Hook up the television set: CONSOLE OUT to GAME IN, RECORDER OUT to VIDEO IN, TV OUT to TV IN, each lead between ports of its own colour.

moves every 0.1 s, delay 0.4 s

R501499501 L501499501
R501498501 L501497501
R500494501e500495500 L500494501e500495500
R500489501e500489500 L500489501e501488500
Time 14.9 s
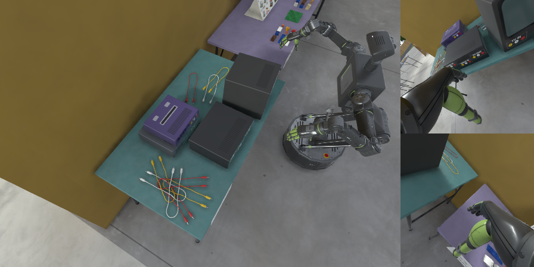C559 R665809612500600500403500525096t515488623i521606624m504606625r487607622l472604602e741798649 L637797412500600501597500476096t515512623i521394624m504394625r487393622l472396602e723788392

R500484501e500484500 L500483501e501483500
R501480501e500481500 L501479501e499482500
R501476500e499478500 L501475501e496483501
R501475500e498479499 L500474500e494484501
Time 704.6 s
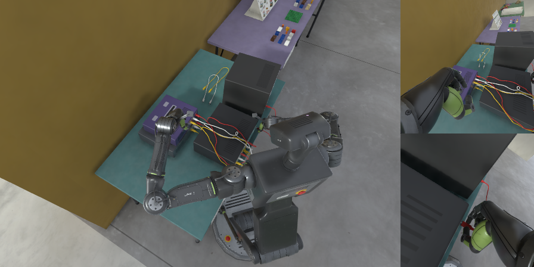C559 R595837451476597493546518587002t518534606i518556608m506546562r490544555l478542551e670773422 L482747405541590510526499403011t518471606i517435607m506457574r490460566l479461560e457735307

R498499501t503515492i503485489
Rt504517491i504483488
Rt503518490i503483487
hold
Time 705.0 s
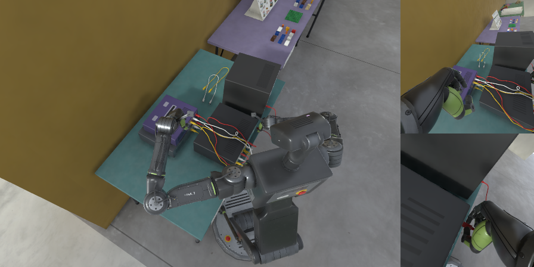C559 R595837451476597494548517586002t517534606i518556608m506546563r490544555l478542551e669774423 L482747405541591510526499403011t518471606i517435607m506457574r490460566l479461560e457735307

hold
R498498501500503500500
R496498502500506499500
R494498503500508499500e487501505
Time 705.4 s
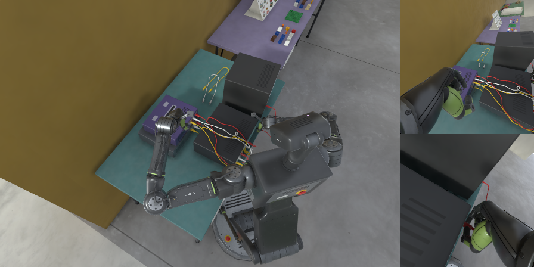C559 R594837451476597494548517586001t517535606i519556608m506546563r490544555l478542551e669774423 L482747405541590510526499403011t518471606i517435608m506457574r490460566l479461560e457735307

R493498504500508499500
R492498505500507500500
R492498505500507500500
R492497505500506500500
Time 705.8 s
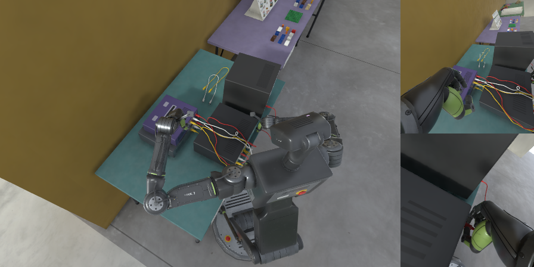C559 R594837451477597495553517583001t517535606i519556608m506546563r490544555l478542551e667774423 L482747405541591511526499403011t518471606i517435608m506457574r490460566l479461560e457735307

R492497505500505500500
R494497504500503500500
Rt508517490
hold
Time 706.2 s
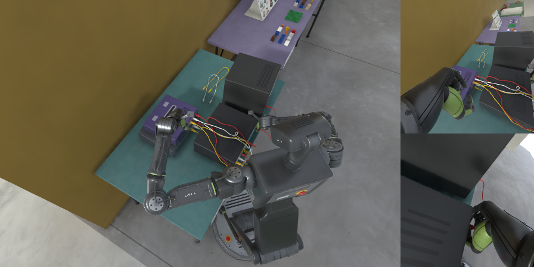C559 R592838452477597497562517576001t514535606i519556608m506546563r490544555l478542551e662776425 L482747405541591511526500403011t518471606i517435607m506457574r490460566l479461560e457735307

hold
R498498501t504509496i501490494
R501499499t499500500i500499500
R502499499t500498500i500502500
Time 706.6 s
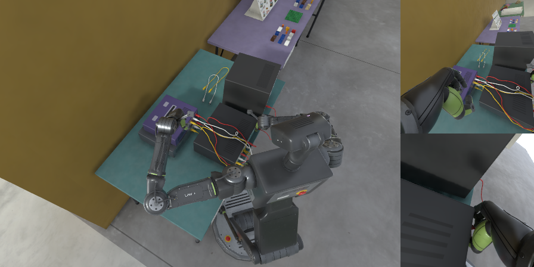C559 R592838452478597497564517575001t513535606i519556608m506546563r490544555l478542551e661776425 L483747405541591511526500403011t518471606i517435607m506457574r490460566l479461560e457735307

Rt500495502i500504500
R502500499t502493499i500509499m500499503r500499502l500499501
R502499499t503493500i499508499m500499506r500497504l501497503
R504495498t503498500i499504500m500500506r500498504l501498505
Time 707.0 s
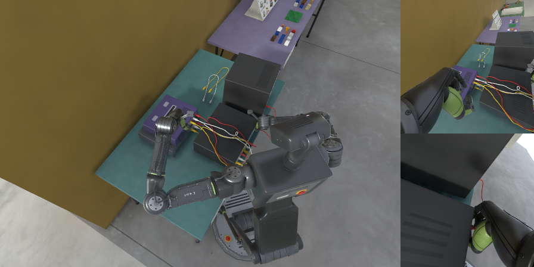C559 R592838452477597497564517575002t513535606i518557609m506546563r490544555l478542551e661776425 L482747405541590510526499403011t518471606i517435607m506457574r490460566l479461560e457735307

R506490498m500500506r500499507
R508483498t502502500m500499505r500499505l500500502
R510477498m500499504r500499505l500500503
R511470499500498500500r500500502e512483504
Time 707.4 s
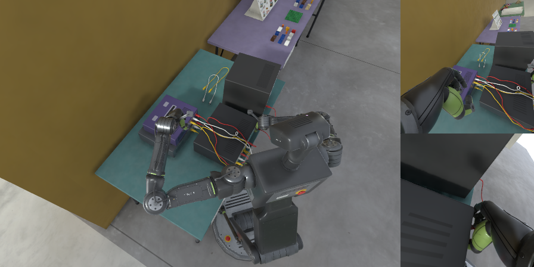C559 R592837452477597497564517575013t515527606i518566608m506544567r490541558l478540553e662776425 L482747405541590510526499403011t518471606i517435607m506457574r490460566l479461560e457735307

R511464499500496499500r500500502l500500503e513479505
R511457500500495499500e513478504
R510452500500495500500m500500501e512478503
R509452500500494500500e511477503
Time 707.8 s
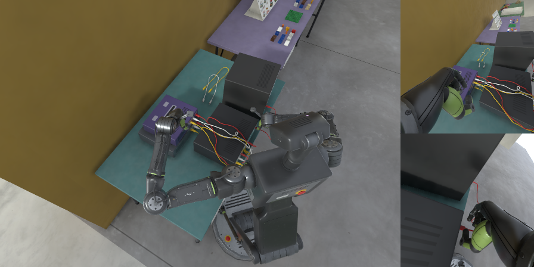C559 R596829451477597497564517575011t517529606i517566608m506544573r490540565l478539557e665773425 L482747405541590510526499403011t518471606i517435607m506457574r490460566l479461560e457735307

R508451501501494500500e509473504
R508451502501494499500l501500500e509466505
R508450502500494499500e509459504
R509451502500494500500e510459500
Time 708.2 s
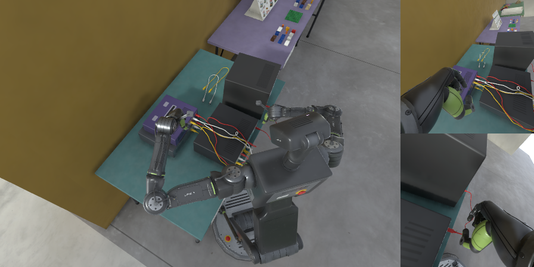C559 R600807451478597496557516580011t517529606i517566608m506544574r490540566l478539559e672761427 L482747405541590510526499403011t518471606i517435607m506457574r490460566l479461560e457735307

R509451502500494500500e512459497 Le500499501
R511453503500492500500e514466493
R514453504501491500500
R519455505501489500500
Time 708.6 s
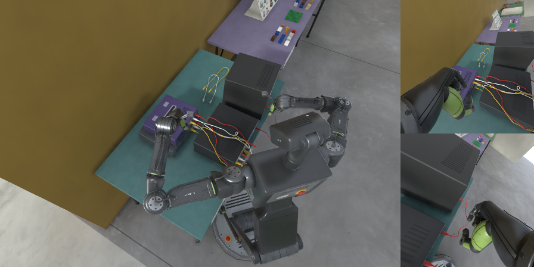C559 R603788452479598495551515585011t518529606i517566608m506544574r490540566l479539559e675749428 L482747405541590510526499403011t518471606i517435607m506457574r490460566l479461560e457735307

R523460507501487500500
R525468508502487500500
R525475508502487500500
R525483507501487500500
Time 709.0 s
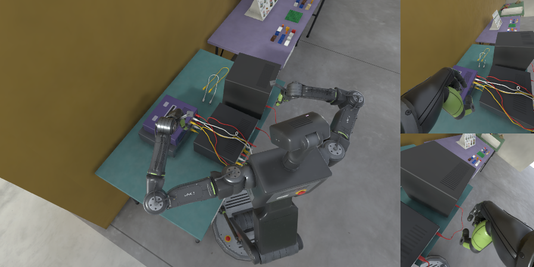C559 R609765454480598493537514592011t518529606i517566608m506544574r490540566l479539559e683733424 L482747405541590511526499403011t518471606i517435607m506457574r490460566l479461560e457735307

R525488507501487500500
R523492507502488500500
R520496505502491500500
R511498502501495500500
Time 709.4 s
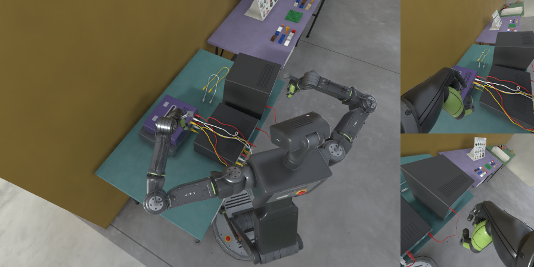C559 R620754457482598492518512598011t518529606i517566608m506544574r490540566l479539559e693731416 L482747405541590510526499403011t518471606i517435608m506457574r490460566l479461560e457735307

R504499500
hold
hold
hold
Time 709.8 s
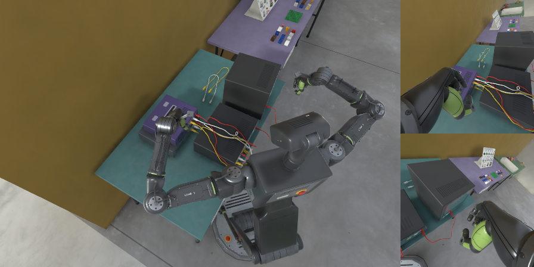C559 R628752459483598491505510599011t518529606i517566608m506544574r490540566l479539559e699733410 L482747405541590510526499403011t518471606i517435607m506457574r490460566l479461560e457735307

hold
hold
R500499498
hold
hold
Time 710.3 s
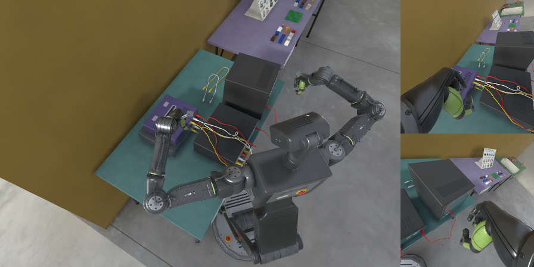C559 R628752460483598491505510599011t518529606i517566608m506544574r490540566l479539559e699733409 L482747405541590510526499403011t518471606i517435608m506457574r490460566l479461560e457735307

R501499499
hold
B501497503
B504491509
B507485515
B510479521
B512473526
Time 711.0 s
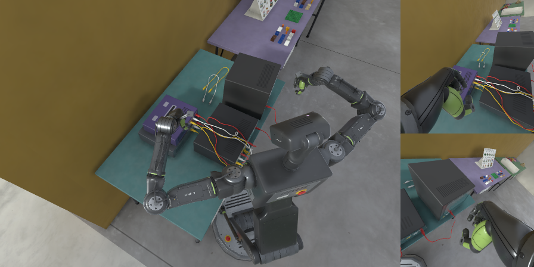C559 R628752459483598491505510599011t518529606i517566608m506544574r490540566l479539559e699733409 L482747405541590510526499403011t518471606i517435608m506457574r490460566l479461560e457735307

B515467532
B518462538
B520457543
B522452547
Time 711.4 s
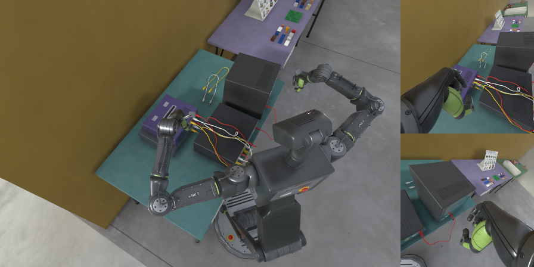C559 R627752465484598491500509600011t518529606i517566608m506544574r490540566l479539559e701733418 L484747404541590512530500405011t518471606i517435608m506457574r490460566l479461560e463735306

B525449551
B527446555
B528443558
B530439560
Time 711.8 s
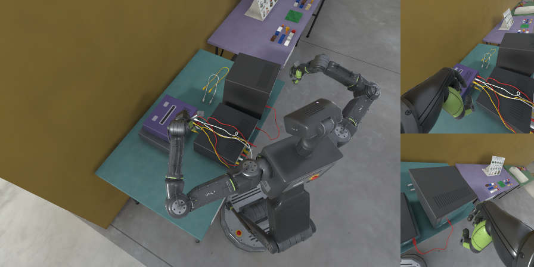C559 R626752483485598489487509599011t518529606i517566608m506544574r490540566l479539559e705733450 L492747404539590518542500409011t518471606i517435607m506457574r490460566l479461560e487735303

B531438562
B531437563
B532435565
B532435565
